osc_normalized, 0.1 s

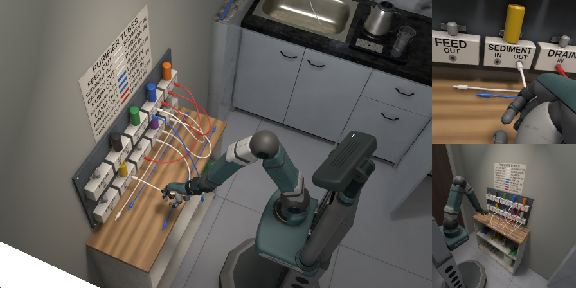R 543 138 924, 18 49 -85, 91 -40 -4, 4, tips 18 33 106, 18 61 108, 6 44 74. Base. Camera 115 889 2517, 18 -57 -80, -92 -38 6

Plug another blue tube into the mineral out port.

[0.005, 0.013, -0.139, -0.018, -0.017, 0.008, 0.91, 0.000, 0.000, 0.000, 0.000, 0.000, 0.000, 0.000, 0.000, 0.000, 0.000, 0.000, 0.000]
